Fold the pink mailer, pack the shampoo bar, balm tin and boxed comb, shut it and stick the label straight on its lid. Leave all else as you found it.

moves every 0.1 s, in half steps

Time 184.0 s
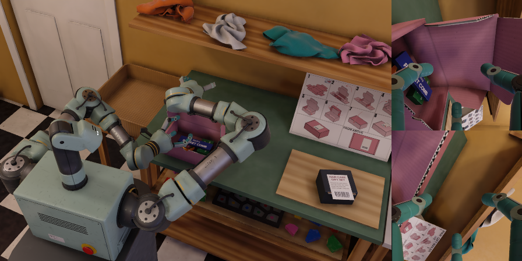C544 R508733546529544585515410542085t500450646i544525647m456526647e545698454 L488774533562515577479409535082t500549647i542476647m457475647e405734526

R487510481526482492500t500497500 L400482470428510516500e379400527
R486514477534478492500 L405478475415510520500e361376518
R486518473538474491500t500496500 L403474487409508522500e343372503
R486520473540474491500 L401468497406508524500
R488524476536478492500 L403466507413504521500
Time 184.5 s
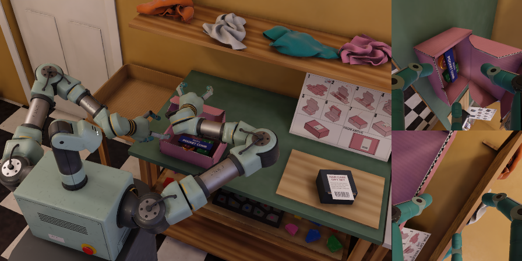C544 R505735542516521596504402521085t500450646i544525647m456526647e553710448 L467772530558565549494443582082t500549647i542476647m457475647e376711529

R490530478529482495500 L410464515422502517500e368414466
R491532482523486496500t500495501 L413466521429500512500e386438466
R496536489 L405470534430496504500e383478471
R499536496504498499500 L395476542429492498500e373542486
R506530513481510505500t500497500 L381486550428488491500e370588491
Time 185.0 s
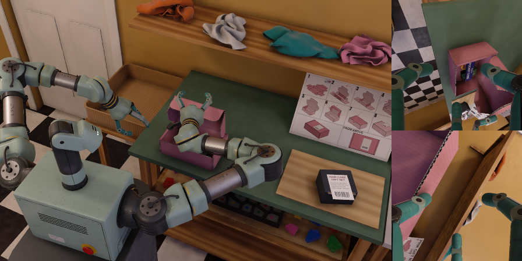C544 R504741539510510599501401510086t500449647i544525647m456526647e557722445 L447767536554584511493492599082t500549647i542476647m457475647e349701523

R513520529457522511500 L378494549429488489500e380594487
R519512540440532516500 L406496536449490491500e421568488
R521508542432536518500 L448494517e463536493
R523506543428538518500t500493500 Le488512498
R525508541427536520500 L498498498498500500500
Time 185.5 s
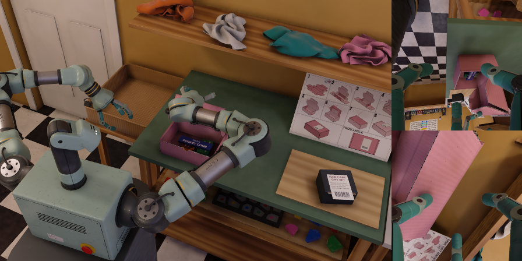C544 R509745548528552581519415549085t500450647i544525647m456526647e548707455 L432767541558581491488520597082t500549647i542476647m457475647e333714521

R522510538431526522500
R518514538435514525500t500494500 L502498498
R516518535436506527500
R514520535440500530500
R514522533442500528500t500497500
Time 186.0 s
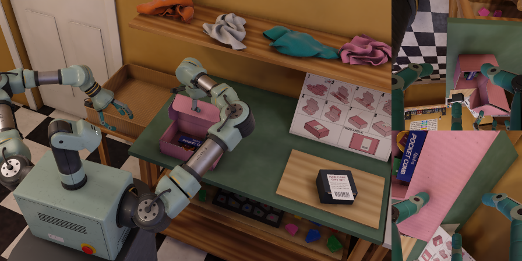C544 R513750555521588543537452580088t500445647i544525647m456526647e536699466 L432767541558581491488520597082t500549647i542476647m457475647e333714521

R512522533446498527500t500499500
R510518526458498521500
Rt500502500
R499508504t500503500
Rt500504500
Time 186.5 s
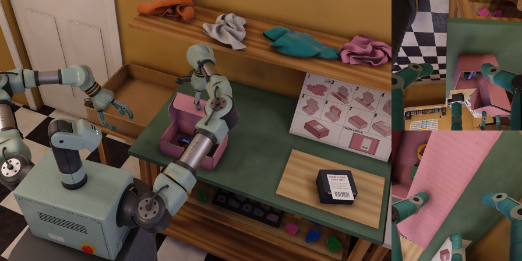C544 R514752559510597522540476589088t500446646i544525647m456526647e525702477 L432767541558581491488520597082t500549647i542476647m457475647e333714521

Rt500504500
hold
Rt500503501
hold
L500500498
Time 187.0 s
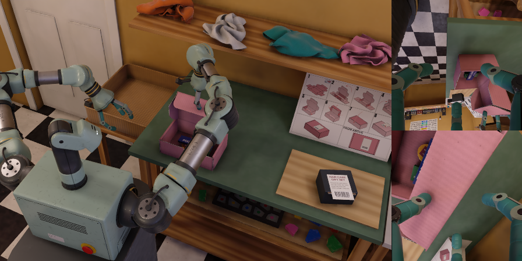C544 R514753559510597522540476589086t500449647i544525647m456526647e525702477 L432767541558581491488520597082t500549647i542476647m457475647e333714521

Rt500502500
hold
hold
hold
R501504494498502502500t500505500i496498500m503498500
R499508492496502501500t500512500i490494500m510494500 L502498498
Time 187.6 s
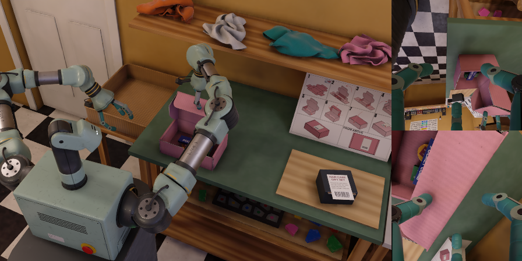C544 R514753559510597521540477589084t500451647i544525647m456526647e525702477 L432767541558581491488520597082t500549647i542476647m457475647e333714521

R498512489493502503500t500512500i490494500m510494500
R498514489493500503500t500511500i490494500m510494500
R498514489493500503500t500505500i496498500m505497500
R498514489493500503500t500503500i495498500m505497500
R498514487493500503500t500503500i496498499m504498499
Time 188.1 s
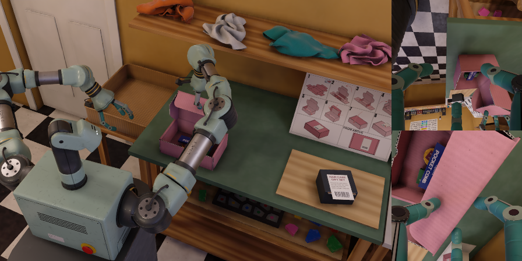C544 R513755557507598516541483590058t500464646i533519647m468519647e524703478 L433767541558581491488520597082t500549647i542476647m457475647e333714521

R498514487493500503500t500507498i491495497m509495497
R498514487493500503500t500512497i485491495m515492495
R498514487t500498501i501500501m499500501
R500512490503502496500i505502502m495502502
R499512492512502492500t500495502i509503503m491503503
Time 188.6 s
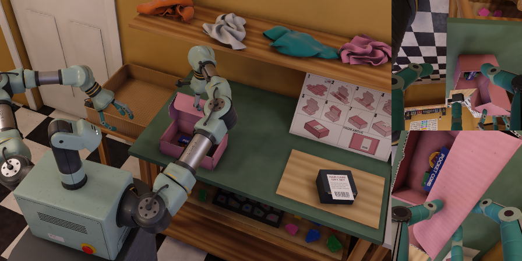C544 R512757555505599512542487590047t500468646i527516646m474516646e524704478 L433767541558581491488520597082t500549647i542476647m457475647e333714521

R499512492520500489500t500496501i505502501m496502501
R500514490524500490500t500496501i501501500
R494514479520500491500i499500500
R488514465516500493500
R481514456513500494500
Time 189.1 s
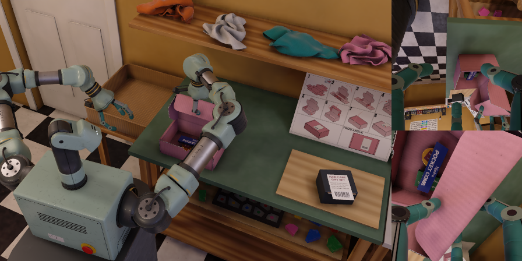C544 R511759553511596525541473587055t500464647i530518647m470518647e531703472 L433767541558581491488520597082t500549647i542476647m457475647e333714521

R480512450511500494500t500499501
R479512448511500496500
R479514448511500494500m501499499
R480520450516500493500
R480528452520500489500t500501499i500498499m501497499
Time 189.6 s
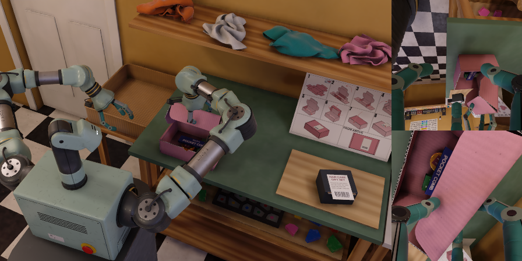C544 R507762543516593533539463584056t500463648i530519647m470519647e538701465 L433767541558581490488520597082t500549647i542476647m457475647e333714521

R482532454524500488500t500502499
R481534456526500488500t500503499i499497499
R485536461526500488500
R486536467524500490500t500507498i493494498m506494498
R487538469522500490500t500508498
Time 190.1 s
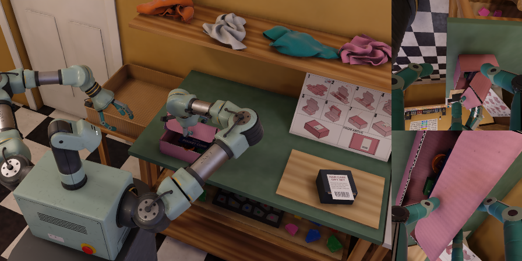C544 R504768535523584549536446576055t500463647i530518646m471519646e542703461 L433767541558581491488520597082t500549647i542476647m457475647e333714521

R489540472522500490500
R489550472529500487500i494496499m505496499
R489556472533500484500t500506499i495496499m505496499
R490544478526498488500
Rt500506499i496496499m504496499
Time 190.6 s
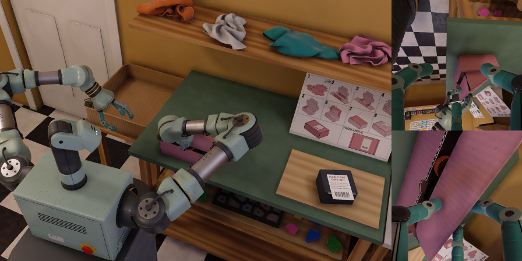C544 R502778530530570564530429564047t500466646i525517645m475517645e542709464 L433767541558581491488520597082t500549647i542476647m457475647e333714521

R497508495i498496499m502496499
Rt500504499i499497500m501497500
Rt500503499i500498500m500498500
Rt500502500i501498501m499498501
R498500498491500503500t500501500i502498501m498499501
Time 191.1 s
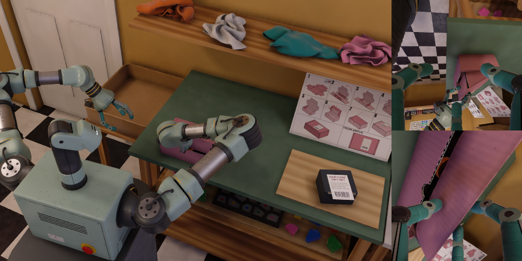C544 R501779530530569566529427562047t500466646i525517646m475517646e542710465 L433767541558581491488520597082t500549647i542476647m457475647e333714521

R499500494476500510500t500499500i505500501m496500501
R497500491462500518500t500496500i508502501m493502501
R496500489453500522500t500496500i509502500m492502500
R495508485449500525500i508501500m492501500
R493522483444500527500i506499500m494500500
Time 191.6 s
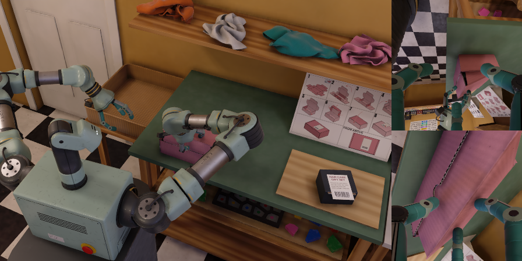C544 R501780528522586546536449578061t500461647i532521647m468520647e543707463 L433767541558581491488520597082t500549647i542476647m457475647e333714521

R491530484451500526500i504498500
R492534486464500520500m497499500
R494534491476500512500i502497500
R495534491483498507500i501498500m499499500
R497528493489498506500i500498500m500499500
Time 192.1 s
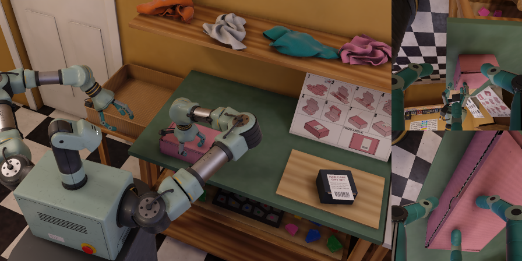C544 R499788525510597522541476588065t500461647i536520647m463520647e542710465 L433767541558581491488520597082t500549647i542476647m457475647e333714521

R499518496493500503500m502500500
Ri499498500m503500500
hold
Ri498498500m504499500 L500498498
hold
Ri497497500m505499500
hold
R500498498t500505500i495497500m505498500 L500492500t500496500i496502500m504502500
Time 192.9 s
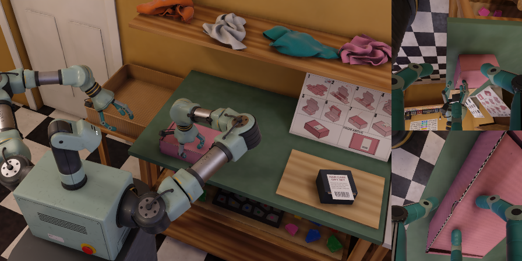C544 R499789524509598520541479589065t500461647i536520646m464520647e542711465 L433767541558581491488520597082t500549647i542476647m457475647e333714521

R502456498498498500500t500512500i489494500m511494500 L494466511505502505500t500488500i489506500m510506500
R504414499501492496500t500512500 L489440528512506510500t500488500m510506500
R509396506506476489500t500506500i489495500m510494500 L477442561525512521500t500488500i490506500m510506500
R517412509510458479500t500505500i495498500m504497500 L464468587535518531500t500488500i490506500m511506500e544458506
R525448519511436470500t500501500i498499500m501499500 L456496612544520538500t500496499i496502499m504503499
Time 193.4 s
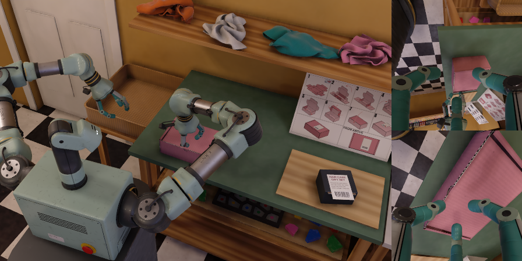C544 R500776525511597523529475592039t500472647i524514647m476514647e541703462 L429759550549587497493507599053t500533647i530483647m469482647e336708521

R532476528515420460500t500506498i496498498m504497498 L451512625549522543500t500488496i484509494m516509494
R531490530516412454500t500501500i498499500m502499500 L448518631553524546500t500497500i497502500m504502500
R529492530517410448500t500505498i495497498m506497498 L448518633555524546500t500490497i489507496m512507496
R521488530516412446500t500508497i490494496m510495496 L446520631555524546500t500502502i504498503m497498503
R517486529516414442500t500499501i501500501m499501501 L448520623551522544500e542514518
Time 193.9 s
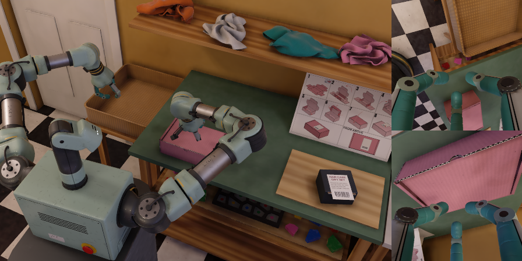C544 R507772532522587544462466586026t500479645i518511645m482511645e545708460 L418763578522594525514472595028t500523644i519490644m481489644e346707524

R513484531515416440500t500496502i503502502 L462514587537516531500t500505502
R509484528515418436500m494503503 L479506547
R503482527514420433500
R500482524514422431500e512524492 L498500502504500503500
R496480524517424428500e510518492
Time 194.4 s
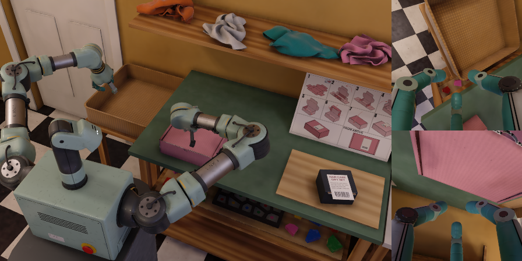C544 R508768540525570567410491543033t500475647i521512647m479512647e549714458 L413765590511592539525460588039t500528646i524487647m476486647e349708525

R492480521517428426500e512518490
R487478518518432422500
R483476515518436420500
R480476511521438416500
R476476508523442415500
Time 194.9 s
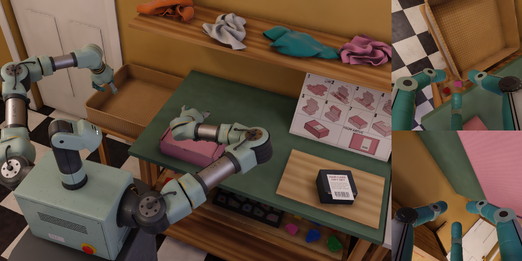C544 R506764545519547586410543497034t500475647i521512647m478512647e551717456 L413765590511591539525460588039t500528646i524487647m476486647e349708525

R473476501526446413500 L501496496
R468474496528452412500e499506504
R467474492530456410500e495502507
R464474487533460408500e494506509
R463474481535466407500e501526504
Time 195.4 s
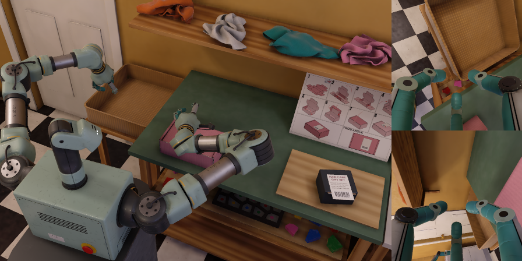C544 R500759545509521597452587485034t500475647i521512647m478512647e551718456 L413765590511591539525460588039t500528646i524487647m476486647e349707525

R463476479536470411500e509542497
R475482483527480438500e509536495
R488488490516490466500e507526495
Re502512498
hold
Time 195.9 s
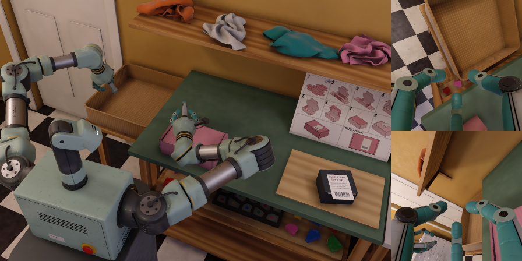C544 R494755542498500600500600500034t500475647i521512647m478512647e552724455 L413765590511591539525460588039t500528646i524487647m476486647e349708525

hold
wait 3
R498498498 L498496498
R496498499
hold
hold
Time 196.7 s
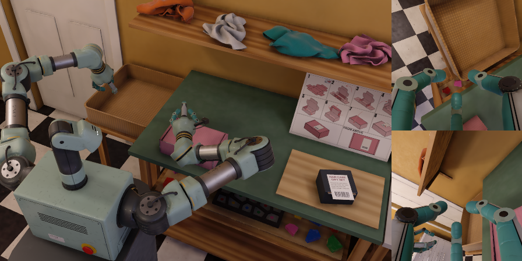C544 R494755542498500600500600500034t500475647i521512647m478512647e552724455 L413765590511592539525460588039t500528646i524487647m476486647e349708525

R498496498
hold
hold
B499496496
B494486485
L503496494 B488472469
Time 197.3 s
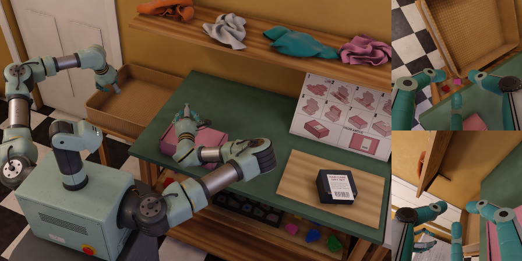C544 R499755538501500600501600500034t500475647i521512647m478512647e555724451 L420766589512592538527460588039t500528646i524486647m476486647e353708525

B483459456
B480451447
B478449445
B480453449
L487500504500500498500 B484462458
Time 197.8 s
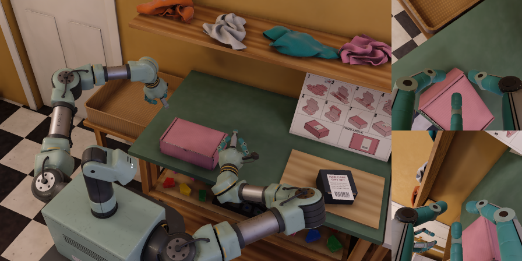C544 R541754503518499598500600501034t500475647i521512647m478512647e579724407 L471764567518591536543460581039t500528646i524486647m476486647e394707517

B489475471
B495489487
hold
hold
hold
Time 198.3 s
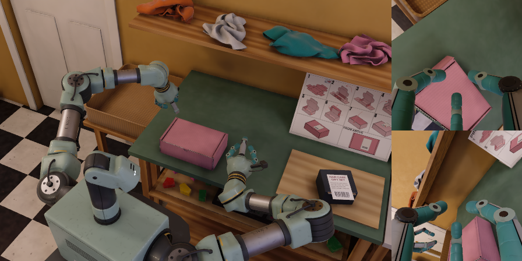C544 R548755494523500597500600500034t500475647i521512647m478512647e583724395 L482766561521591535546460579039t500528646i524486647m476486647e404708514

hold
R504496491
hold
hold
hold
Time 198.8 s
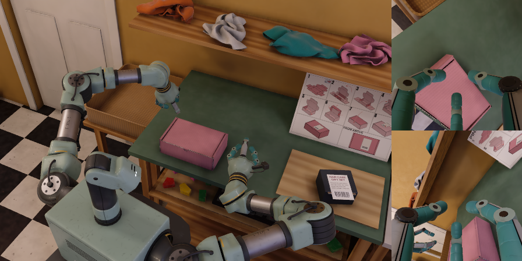C544 R549754493523500597500600500034t500475647i521512647m478512647e584724394 L483765560520591535546459579039t500528646i524486647m476486647e405708513

R545506474500498500500e517516438
R595514448500494500500e529530373
R635520426500492500500e531536323
R645522418500490500500 L501494494
R645522418500490500500
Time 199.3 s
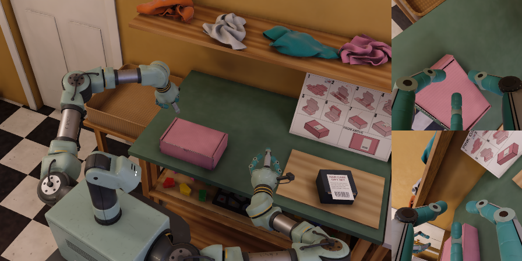C544 R571758482519499598500600501034t500475647i521512647m478512647e588729370 L483765560520591535546459579039t500528646i524486647m476486647e404707514

R640524421500492500500
R628522429500492500500
R617520435498492500500
R608518440
R602518443498494498500
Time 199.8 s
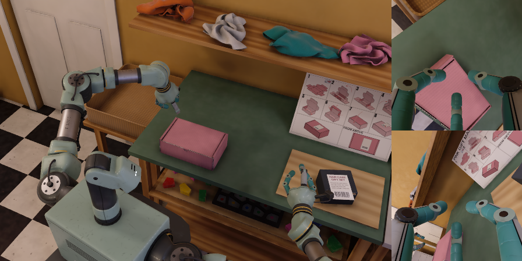C544 R597763468514500599499600500034t500475647i521512647m478512647e586735345 L483765560520591535546459579039t500528646i524486647m476486647e405708514

R597516446
R599516446500494498500
R606516442500492500500
R613520437498492500500
R617526435498492500500
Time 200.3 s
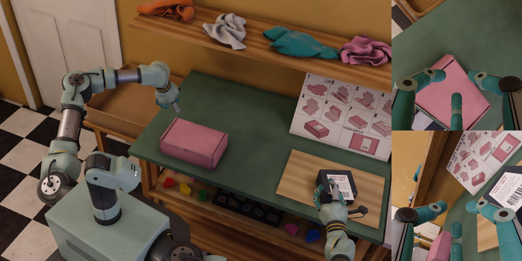C544 R621767456510499600501600501034t500475647i521512647m478512647e584737341 L483765560520591535546459579039t500528646i524486647m476486647e405708514

R616538441498492502500
R594562464498492502500e519524578
R565582487e516540590
R532568502e511536573
Re505526540
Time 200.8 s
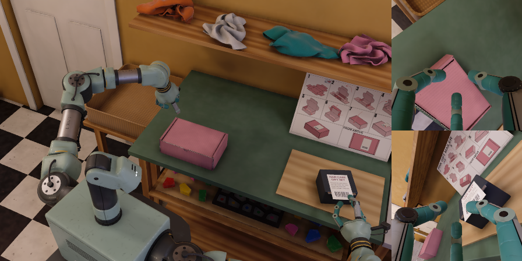C544 R637781451505501600500600499034t500475647i521512647m478512647e587742353 L483765560520591535547459579039t500528646i524486647m476486647e405708514

R502508500
hold
hold
hold
R501514506
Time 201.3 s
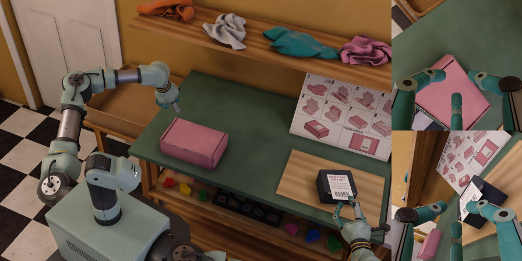C544 R638781451506500600500600500034t500475647i521512647m478512647e587743355 L483765560520591535546459579039t500528646i524486647m476486647e404708513

R502530511500498500500
R503544515
R503544517500496498500
R502530523
R501514531
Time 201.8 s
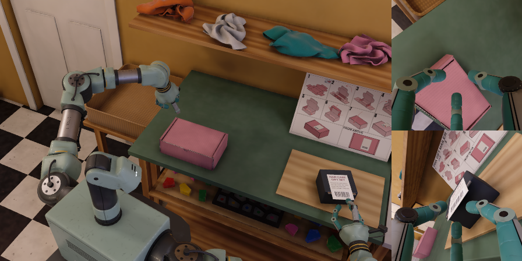C544 R639790454504500600501600500034t500475647i521512647m478512647e587749363 L483765560520591535547459579039t500528646i524486647m476486647e405708513

R500502536500500500500
R497496538
R497496538
R498496536
R497496526
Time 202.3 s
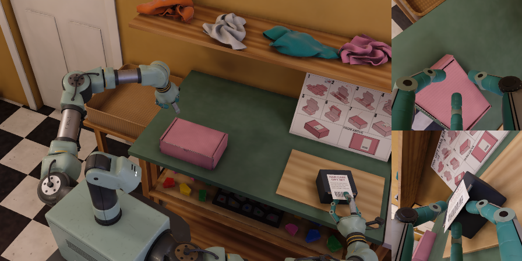C544 R639790463504500600500600500034t500475647i521512647m478512647e587752370 L483765560520591535546459579039t500528646i524486647m476486647e404708513

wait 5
R496494499
hold
hold
hold
Rt500505500i496498500m504498500
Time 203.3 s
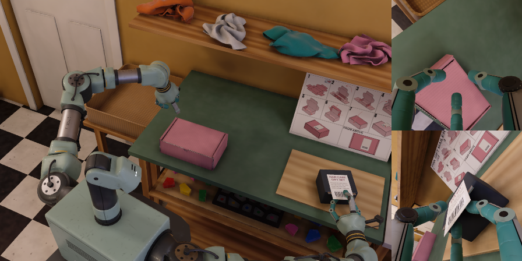C544 R639790464504500600500600500034t500475647i521512647m478512647e587752371 L483765560520591535546459579039t500528646i524486647m476486647e404708513

Rt500506500i496497500m505498500
Rt500506500i496497500m505498500
Rt500506500i495497500m505497500
Rt500506500i495497500m505497500
Rt500506500m505497500
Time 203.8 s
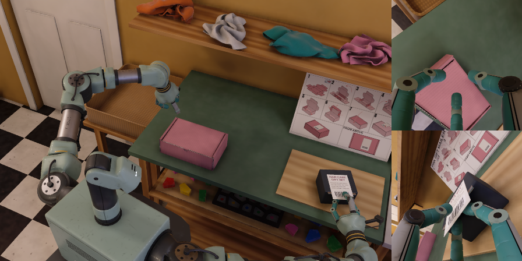C544 R639790463504500600500600500019t500484647i516509647m485509647e587752371 L483765560520591535546459579039t500528646i524486647m476486647e404708513

Rt500506500i495497500m505497500
Rt500506500i495497500m505497500
Rt500506500i495497500m505497500
Rt500506500i495497500m505497500
Rt500501499i495497499m505497499
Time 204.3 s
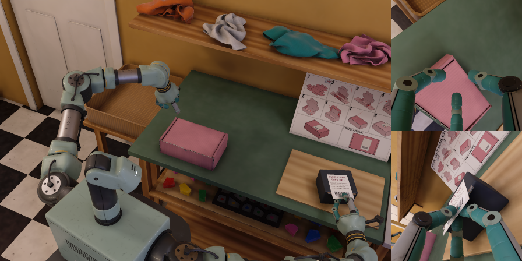C544 R639790463504500600500600500004t500492648i509506648m491506648e587752371 L483765560520591535546459579039t500528646i524486647m476486647e404708513

Rt500502499i498499499
Rt500507496i493495495m507495495
Rt500513493i489493492m512493491
Rt500516491i485490490m516490488
Ri487490491m514490490
